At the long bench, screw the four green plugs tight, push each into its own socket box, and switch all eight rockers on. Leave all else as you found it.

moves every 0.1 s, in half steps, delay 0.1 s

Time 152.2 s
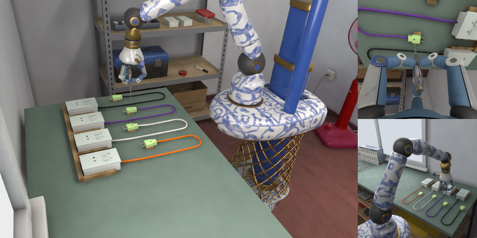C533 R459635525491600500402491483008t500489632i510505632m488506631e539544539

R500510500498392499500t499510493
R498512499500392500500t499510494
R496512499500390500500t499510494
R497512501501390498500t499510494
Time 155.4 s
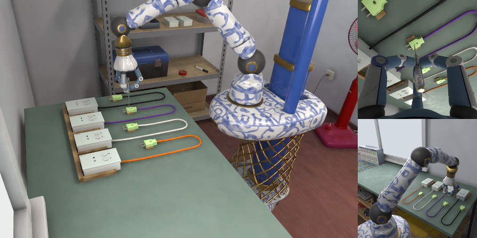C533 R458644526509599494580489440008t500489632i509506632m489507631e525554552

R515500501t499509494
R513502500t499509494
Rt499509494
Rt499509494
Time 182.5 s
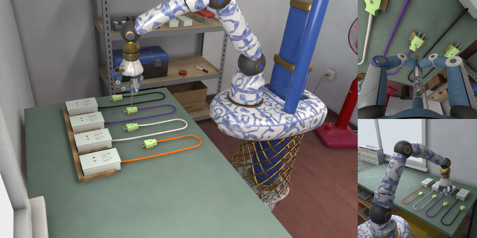C533 R460646526497600507459492591007t500489631i509507631m489508631e535549525

Rt499519488i471486464
R497506501500504500500t499519488
R497506501500520500500t499519488
R497506501502538501500t499519488
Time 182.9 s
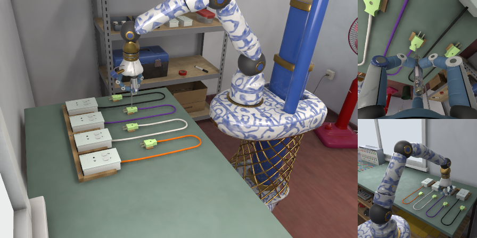C533 R460646526498600507464493593007t500489631i509507631m489508631e535550525

R498506499501548503500t499519488
R498506499501546503500t499519488
R499506502499530502500t499519488
Rt499519488
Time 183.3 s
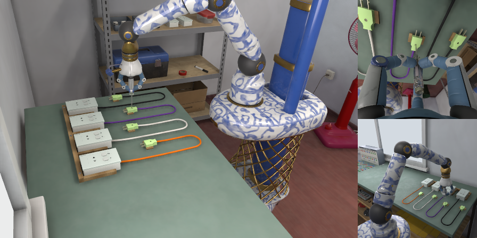C533 R460646526500600508492492599007t500489631i509507631m489508631e534551523

R499506502502502501500t499519488
Rt499519488
R497506501t499519488
Rt499517489i471487466m530482458
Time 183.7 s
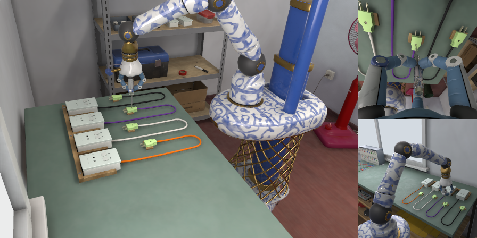C533 R460646526500600508493492599007t500489631i509507631m489508631e534551522

R497496501t499514492i474489472m528483464
R497486501500502500500t499512494i475490475m527484467
R494486504499514502500t499511495i477492478m526485470
R490490505499524502500t499510495i478493479m525486471
R488498504502530501500t499509496i478493481m525486473
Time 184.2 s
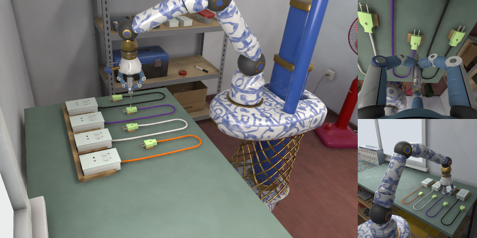C533 R459644527500600508499492600007t500489632i508506631m489507631e534551523

R488504504502530501500t499509496i479494482m524487474
R492504504500518500500t499509496
Rt499509496m523487475
Rt499509496i480494483
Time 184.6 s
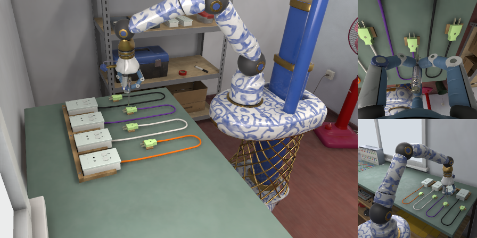C533 R457644527501600508515492598008t500489632i508506631m489507631e532553521

Rt499508496
R501500498499500502500t499508496m523487476
R501498492493500508500t499508496i480495484
R503496484486500514500t499509496
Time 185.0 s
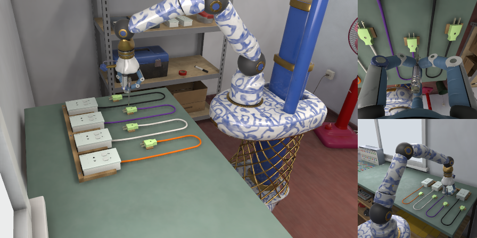C533 R457644527500600508515493599008t500488632i508506631m489507631e533552522

R504496482483500517500t499509496
R504498482483500517500t499509495
R501500490490500511500t499509495i481495484
hold
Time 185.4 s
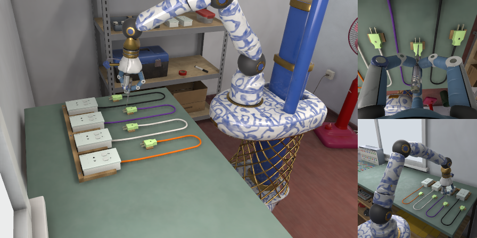C533 R458644524490599498516504599008t500489632i508506631m489507631e538548525

hold
R498498499501500490500
R496496499503500480500
R492498499503500473500
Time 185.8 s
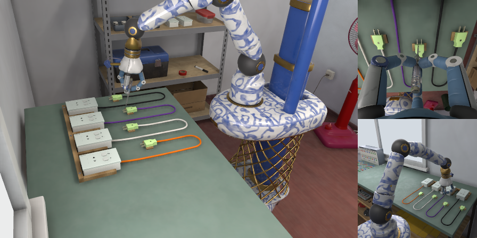C533 R458643523492600497516505599008t500489632i508506631m489507631e536550524

R494500500502500475500
R496500501502500484500
hold
hold
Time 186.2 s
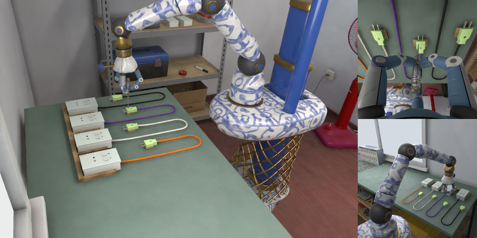C533 R457643523507600498516501599008t500489632i508506631m489507631e529555523

hold
R511504510500468500500
R521508520500442500500
R517506517500456500500
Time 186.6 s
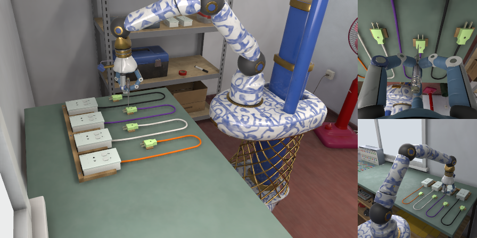C533 R458644524507600499501501600008t500489632i508506631m489507631e531553525

R506504506500484500500t499509495i481495485
hold
hold
Rt499509494
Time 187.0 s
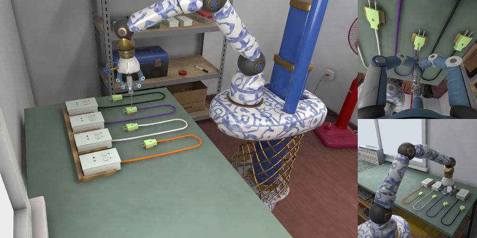C533 R460645526507600500488501599008t500489632i508506631m489507631e531552526

Rt499509494
Rt499509495
R499500502
R499504502
R500508500
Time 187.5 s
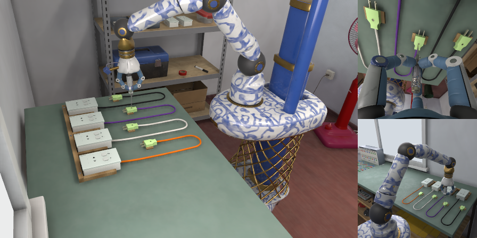C533 R460645526507600500488501599008t500489632i508506631m489507631e531553526

R500510500t499509495
Rt499509495i481495486
Rt499509495
Rt499509495
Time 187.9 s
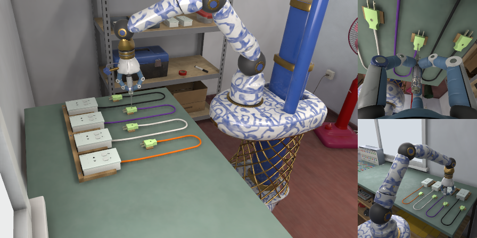C533 R460646526506600500488501599008t500489632i508506631m489507631e531553526

Rt499509495
R500506500500502500500t499509495
R500508500500522500500t499509495i482496486
R501508498500544500500t499509495
R501508498500556500500t499509495m523487477
R500506500500556500500t499509495
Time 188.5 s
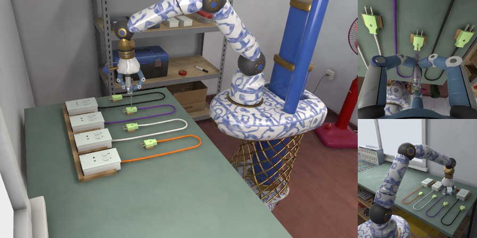C533 R460646526506600499508501600008t500489631i508507630m489507631e531553525

R501506498500536500500t499509495i482495487
Rt499509495
R500508500500504500500t499509495
Rt499509495
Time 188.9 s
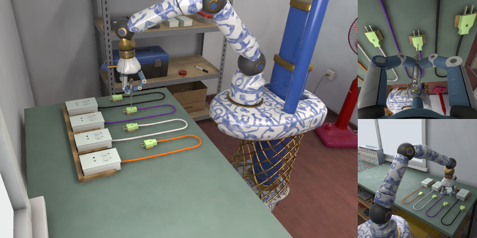C533 R460646526506600498529501596008t500489631i508507630m489507631e531553524

Rt499509495
R501506498500504500500t499509495
R501506498500522500500t499509495
R500508500500544500500t499509494
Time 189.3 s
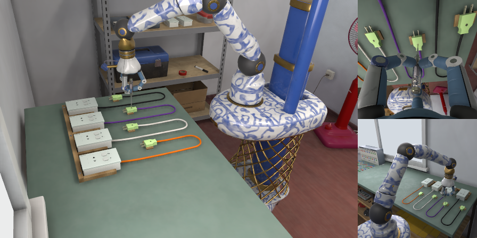C533 R460646526506600497532501595008t500489631i508507630m489507631e531553523

R500508500500556500500t499510494
R501506498500556500500t499510494
R500506500500536500500t499510495
Rt499509495
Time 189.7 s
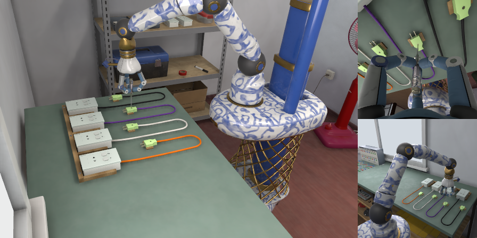C533 R460646526505600495564501577008t500489631i508507630m489507631e532553522

Rt499510494m523488477
Rt499510494
R501506498500504500500t499510494
R501506498500524500500t499510494
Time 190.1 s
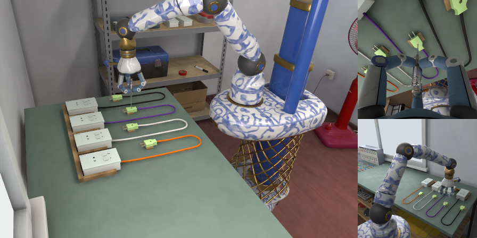C533 R460646526504600495566501575008t500489631i508507630m489507631e532553522

R500506500500544500500t499510495
R500506500500556500500t499510495
R501506498500556500500t499510495
R501506498500536500500t499510494i482495488
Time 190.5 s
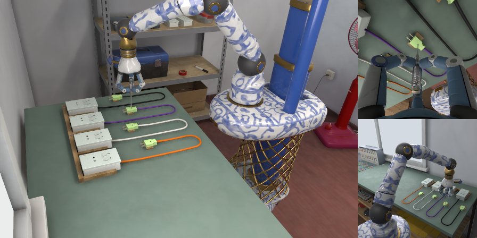C533 R460646526503600494588501548008t500489631i508507630m489507631e533553520

R500506500500514500500t499510494
Rt499510494
Rt499510494
Rt499510494
R500496500t499510494
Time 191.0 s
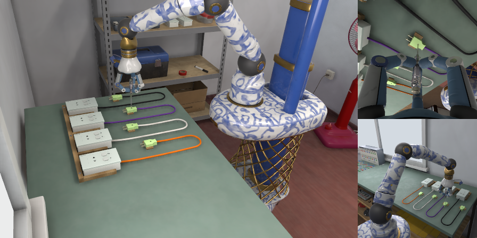C533 R460646526502600494591501542008t500489631i508507630m489507631e533553519

R499486497500496500500t499510494
R495486496500476500500t499510494
R492492493500456500500t499510494
R487500493500446500500t499510494
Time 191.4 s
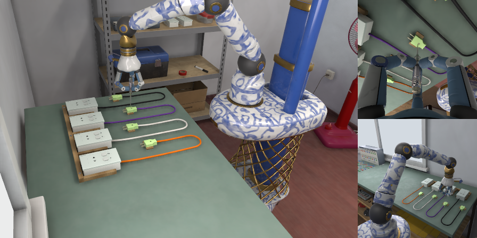C533 R459644525503600494583501556008t500489631i508507631m489507631e532553520

R488502492500446500500t499510494
R493502495500466500500t499510494
R496502499500486500500t499510494
Rt499510494
